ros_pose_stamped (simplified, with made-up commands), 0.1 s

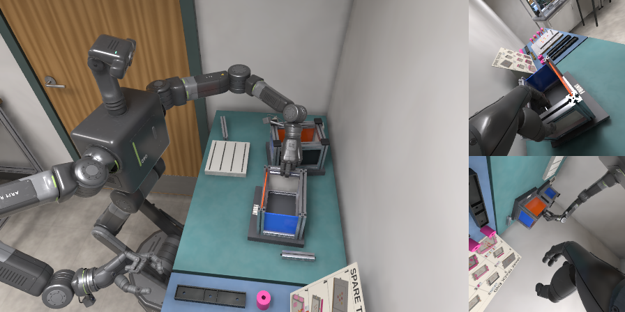R 300 -400 1130, 100 -4 0, 4 100 -1, 43, tips 15 17 124, 24 75 125, 6 76 125, -10 40 66, -22 39 59. L 533 174 1023, 1 -2 -100, -15 99 -2, 23, tips 15 -27 125, 23 -65 126, 6 -65 126, -10 -43 56, -22 -42 51. Base. Camera 630 -641 1904, -25 67 -70, 95 32 -3
right_pose: {position: {x: 0.3005, y: -0.3995, z: 1.1299}, orientation: {x: 0.008, y: 0.708, z: -0.018, w: 0.706}}
right_gripper: {position: 0.0434}
right_thumb: {thumb_x: 0.0153, thumb_y: 0.0175, thumb_z: 0.1243}
right_index: {index_x: 0.0241, index_y: 0.0754, index_z: 0.1253}
right_middle: {middle_x: 0.0060, middle_y: 0.0762, middle_z: 0.1255}
right_ring: {ring_x: -0.0098, ring_y: 0.0400, ring_z: 0.0663}
right_little: {little_x: -0.0216, little_y: 0.0392, little_z: 0.0591}
left_pose: {position: {x: 0.5325, y: 0.1742, z: 1.0232}, orientation: {x: -0.077, y: 0.997, z: -0.009, w: 0.003}}
left_gripper: {position: 0.0231}
left_thumb: {thumb_x: 0.0146, thumb_y: -0.0269, thumb_z: 0.1250}
left_index: {index_x: 0.0235, index_y: -0.0650, index_z: 0.1257}
left_middle: {middle_x: 0.0058, middle_y: -0.0650, middle_z: 0.1262}
left_ring: {ring_x: -0.0100, ring_y: -0.0431, ring_z: 0.0555}
left_little: {little_x: -0.0217, little_y: -0.0415, little_z: 0.0506}
base: {forward: 0.0000, left: 0.0000, turn_left: 0.000}

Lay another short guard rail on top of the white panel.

right_pose: {position: {x: 0.3003, y: -0.3996, z: 1.1300}, orientation: {x: 0.008, y: 0.708, z: -0.018, w: 0.706}}
right_gripper: {position: 0.0435}
right_thumb: {thumb_x: 0.0145, thumb_y: 0.0171, thumb_z: 0.1243}
right_ring: {ring_x: -0.0099, ring_y: 0.0400, ring_z: 0.0660}
right_little: {little_x: -0.0214, little_y: 0.0392, little_z: 0.0591}
left_pose: {position: {x: 0.5302, y: 0.1767, z: 1.0506}, orientation: {x: -0.086, y: 0.996, z: -0.009, w: 0.003}}
left_gripper: {position: 0.0268}
left_thumb: {thumb_x: 0.0146, thumb_y: -0.0249, thumb_z: 0.1250}
left_index: {index_x: 0.0235, index_y: -0.0680, index_z: 0.1257}
left_middle: {middle_x: 0.0058, middle_y: -0.0680, middle_z: 0.1262}
left_ring: {ring_x: -0.0103, ring_y: -0.0425, ring_z: 0.0556}
left_little: {little_x: -0.0212, little_y: -0.0411, little_z: 0.0515}
base: {forward: -0.0001, left: -0.0001, turn_left: 0.000}
